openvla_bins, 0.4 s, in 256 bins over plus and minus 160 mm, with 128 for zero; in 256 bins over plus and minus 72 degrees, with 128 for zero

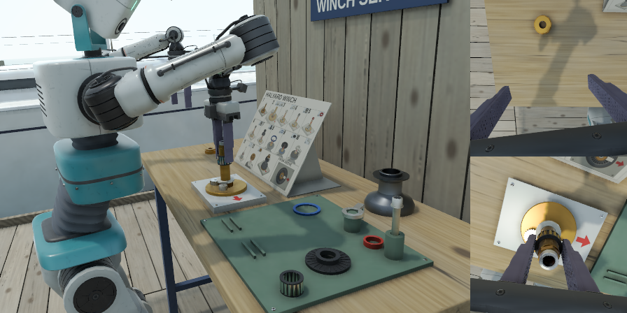R -32 0 1130, 6 96 28, 54 21 -82, 42. L -214 -214 1512, 5 96 28, 51 21 -83, 128. Base. Camera 429, -5 -96 -28

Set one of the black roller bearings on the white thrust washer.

130 162 138 128 128 128 65 128 128 128 128 128 128 255 128 128 128
